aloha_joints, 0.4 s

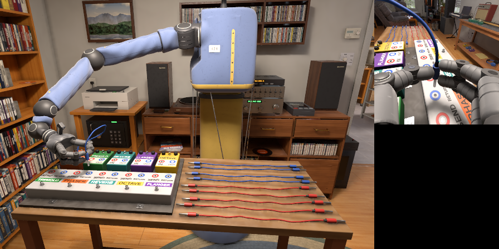R joints 62 66 -90 65 -23 68 132, 801 -543 136, 26 92 -28, 96 -27 -1, 6, tips 0 -16 159, 15 12 160, -15 13 161. Torso joints 814. Base. Camera 1541 -42 537, -94 -13 -33, -13 99 -1
[1.091, 1.147, -1.562, 1.132, -0.408, 1.185, 2.312, 0.04, 0.000, -0.016, 0.159, 0.015, 0.012, 0.160, -0.015, 0.013, 0.161, 0.814, 0.000, 0.000, 0.000]

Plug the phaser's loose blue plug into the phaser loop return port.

[1.041, 1.125, -1.533, 1.091, -0.376, 1.217, 2.305, 0.00, 0.000, -0.005, 0.152, 0.015, 0.006, 0.156, -0.015, 0.002, 0.155, 0.814, 0.000, 0.000, -0.001]
